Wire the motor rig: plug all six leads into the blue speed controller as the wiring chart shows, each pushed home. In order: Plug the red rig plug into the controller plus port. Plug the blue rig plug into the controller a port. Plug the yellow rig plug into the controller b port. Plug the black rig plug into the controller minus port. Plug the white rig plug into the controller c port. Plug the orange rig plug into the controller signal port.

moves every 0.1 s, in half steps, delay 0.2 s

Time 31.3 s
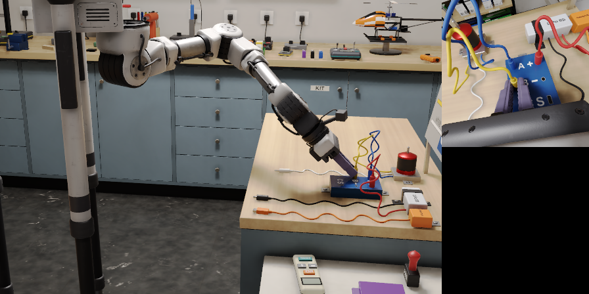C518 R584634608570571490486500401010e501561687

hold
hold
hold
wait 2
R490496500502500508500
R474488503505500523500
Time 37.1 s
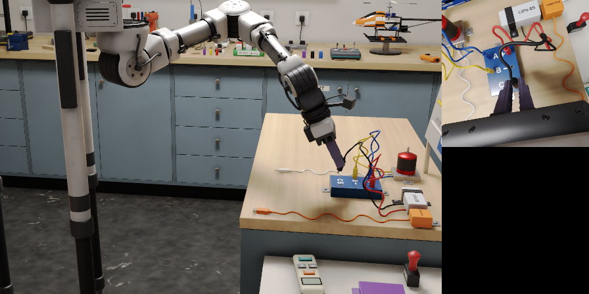C518 R575624595550586494485502401012e508544674

R526520499495500475500e502540510
hold
R500502500500498498500
hold
hold
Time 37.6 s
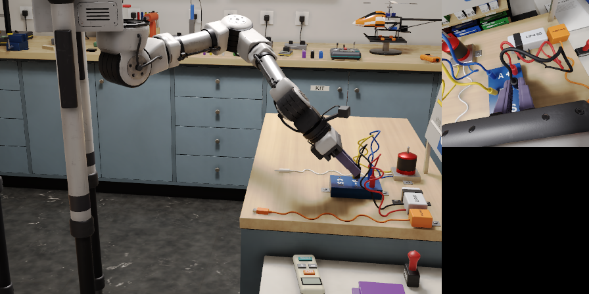C518 R583629595570571490486500401012e508554677

hold
R500508500
R500514500
R500518500
R502516500
R502516500
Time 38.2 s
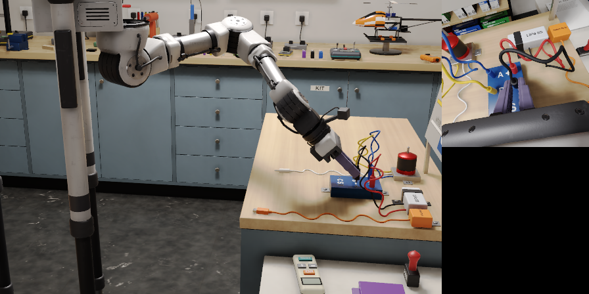C518 R583631595570571491487500401012e509556677

R500516500
hold
hold
hold
R500520500
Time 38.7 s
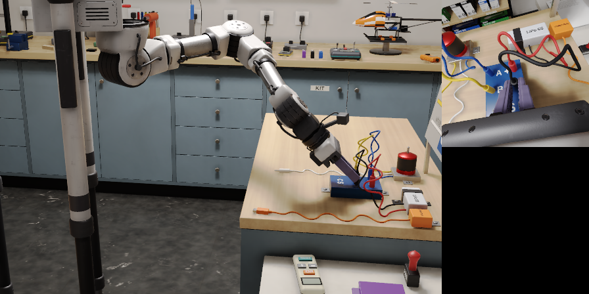C518 R583633595571570491487500401012e509558677

R500530500e504514497
R500530500e504512497
Re505504493
R500510500
R500502500
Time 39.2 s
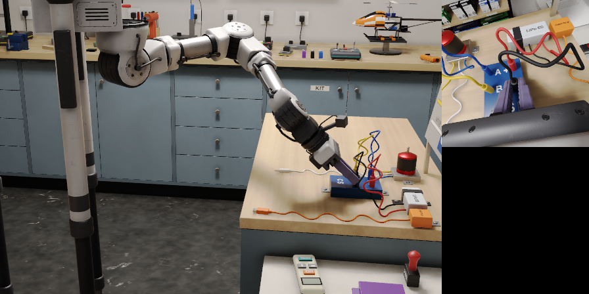C518 R583634595572569491487500401012e509560677

R500500500
hold
hold
R500500498500500500510
hold
hold
